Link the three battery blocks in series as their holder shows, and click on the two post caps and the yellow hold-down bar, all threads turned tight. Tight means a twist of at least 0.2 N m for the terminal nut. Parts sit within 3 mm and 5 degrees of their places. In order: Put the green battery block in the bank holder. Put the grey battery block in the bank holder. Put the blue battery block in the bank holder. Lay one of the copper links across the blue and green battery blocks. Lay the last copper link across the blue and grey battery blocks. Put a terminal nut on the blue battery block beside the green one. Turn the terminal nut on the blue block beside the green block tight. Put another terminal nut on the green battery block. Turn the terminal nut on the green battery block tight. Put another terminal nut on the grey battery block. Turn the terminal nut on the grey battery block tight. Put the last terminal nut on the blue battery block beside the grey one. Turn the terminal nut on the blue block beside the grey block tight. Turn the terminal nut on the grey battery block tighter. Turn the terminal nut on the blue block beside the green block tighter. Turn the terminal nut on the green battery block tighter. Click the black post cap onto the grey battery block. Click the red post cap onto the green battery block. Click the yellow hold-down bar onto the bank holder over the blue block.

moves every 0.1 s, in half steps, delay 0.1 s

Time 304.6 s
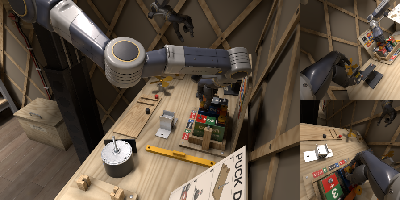C535 R546609400500600500483500599010t515530625i515568625m507543574r490540566l478539560e480548354 L543577495537585463441552561031t515485625i515422625m506457574r490459566l478461559e538500484

R496500499500586500500t501513496i501487497
R497498499500594500500i501488497m500500497r500500497l501500497
R497498499502592499500m500500497r500500497l501500497
R497498499502586499500i502488497m500500497e446534485
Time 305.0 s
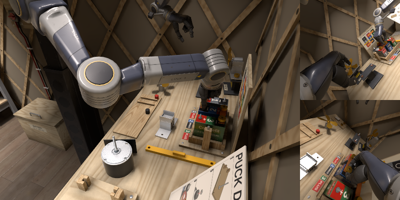C535 R546610399500600500547501588008t514532624i515567625m507544571r490540562l479539556e465556344 L542577495537585463441552561031t515485625i515422625m506457574r490459566l478461559e537500484

R497498499500582500500m500500497r500500497l500500498
R497500499500582500500t502511497m500500497r500500497l500500498
R499498498500584500500
R499498498500588500500t503511497m500500497r500501498l500501498
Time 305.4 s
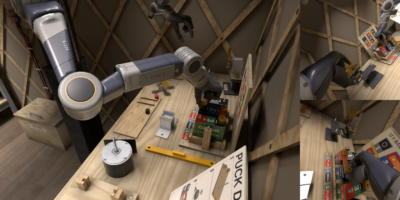C535 R546610400500600500590500543008t514532624i516567625m507544567r491540559l479539553e457563345 L543577495537585463441552561031t515485625i515422625m506457574r490459566l478461559e537500484

R499498498500594500500
R499498498498602501500
R501498497498608501500m500501498r499501499l500501499e547518568
R501498497497614499500
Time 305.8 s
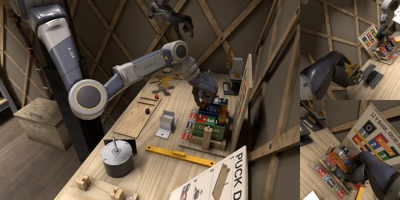C535 R546610400499600501596501472008t515532624i516566625m507544564r491540557l479540552e462570359 L543577495537585463441552561031t515485625i515422625m506457574r490459566l478461559e537500484

R501498496497616499500e570488580
R501498496498614501500i501491497r500502499l500501499
R501498496500614500500e572464585
R499498496500614500500
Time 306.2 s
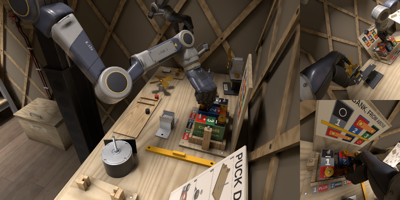C535 R546610400500600501541501409010t514530625i516564625m507545563r490542556l478542551e477566376 L543577495537585463441552561031t515485625i515422625m506457574r490459566l478461559e537500484

R499498496498600501500t503514496i500493498e557454573
R499498496498580501500
R498496494500548500500
hold
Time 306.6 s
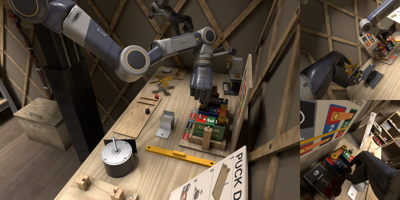C535 R546610400500600500474500403010t514530624i515564624m507545563r490543556l478542551e485559389 L543577495537585463441552561031t515485625i515422625m506457574r490459566l478461559e537500484

hold
R498498494500498500500t503511497i501494499
R498498494500490500500t501504499i500498500
R498498494500464500500t500499500i500501500
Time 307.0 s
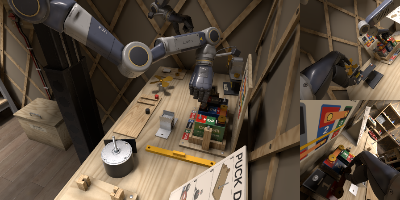C535 R546610400500600500472500404010t514529624i515564625m507545563r490543556l478542551e485559389 L543577495537585463441552561031t515485625i515422625m506457574r490459566l478461559e537500484

R500498494500436500500t500498500i500502500
R498498494502414499500i500502500
R497500497503400501500e453530419
R497500499500396500500i500499500
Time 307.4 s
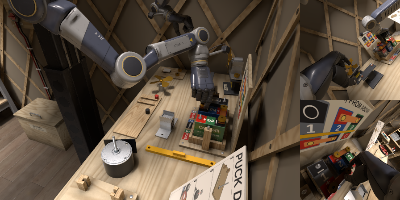C535 R546609400500600501524500403015t515526625i515566625m507545563r490543556l478542551e476566375 L543577495536585463441552561031t515485625i515422625m506457574r490459566l478461559e537500484

R497500499500396500500t499501500e442518418
R497500499500396500500
R497500499500396500500e440502425
R498500501500396500500t500498500m500500502r500499501l500499501
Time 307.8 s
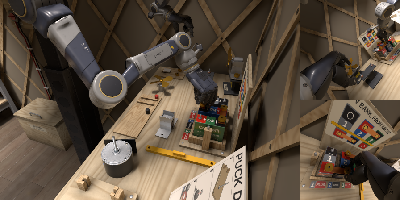C535 R546610399499600500586500450014t514526625i515565625m507545563r490543556l478542551e463569358 L543577495537585463441552561031t515485625i515422625m506457574r490459566l478461559e537500484

R498498501502396499500r500499502e461476431
R497498499502402499500
R497498499502406499500l500500501
R497500499502412499500
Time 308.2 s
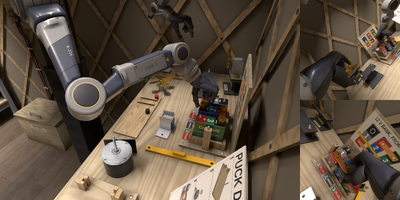C535 R546610399500600499597501524017t514524625i515567625m507545565r490542558l478541552e458562345 L543577495537585463441552561031t515485625i515422625m506457574r490459566l478461559e537500484

R499498498502418499500
R499498498503420501500
R498498501501418502500i501496499l501500500
R497498499501414502500
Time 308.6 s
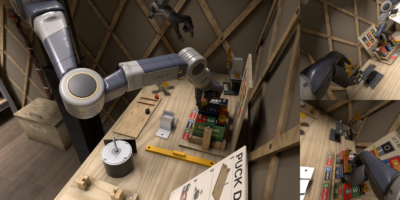C535 R546610399500600499564501577017t514524625i515568625m507545565r490542558l478541552e464555343 L543577495537585463441552561031t515485625i515422625m506457574r490459566l478461559e537500484

R497498499502406499500i501495498
R497498499502400499500i501494498e583460556
R498496501500408500500
R498496501500424500500i501494499
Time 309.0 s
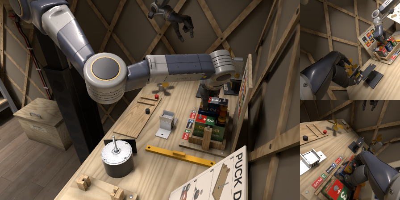C535 R546610400500600500498500600017t514524625i515567624m507545565r490542558l478541552e480548354 L543577495537585463441552561031t515485625i515422625m506457574r490459566l478461559e538500484

R497498499500452500500i501494499
R497498497499480498500
hold
R496498495500500500500
